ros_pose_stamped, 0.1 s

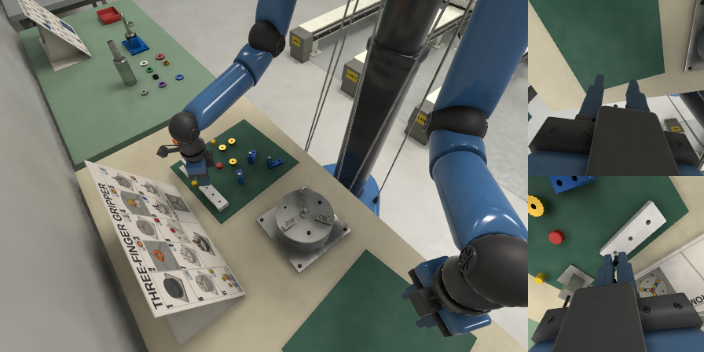R 553 -173 69, 0 0 -100, 60 80 0, 9. L 490 426 223, 0 0 -100, -48 -88 0, 35. Base. Camera 730 320 763, -37 -44 -82, -72 69 -5
right_pose: {position: {x: 0.5527, y: -0.1730, z: 0.0688}, orientation: {x: 0.316, y: 0.949, z: 0.001, w: 0.002}}
right_gripper: {position: 0.0089}
left_pose: {position: {x: 0.4897, y: 0.4259, z: 0.2229}, orientation: {x: 0.968, y: -0.249, z: 0.000, w: 0.001}}
left_gripper: {position: 0.0345}
base: {forward: 0.0000, left: 0.0000, turn_left: 0.000}

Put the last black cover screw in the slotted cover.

right_pose: {position: {x: 0.5427, y: -0.1472, z: 0.0854}, orientation: {x: 0.263, y: 0.965, z: 0.001, w: 0.002}}
right_gripper: {position: 0.0061}
left_pose: {position: {x: 0.4896, y: 0.4261, z: 0.2230}, orientation: {x: 0.968, y: -0.249, z: 0.001, w: 0.001}}
base: {forward: 0.0000, left: -0.0001, turn_left: 0.000}
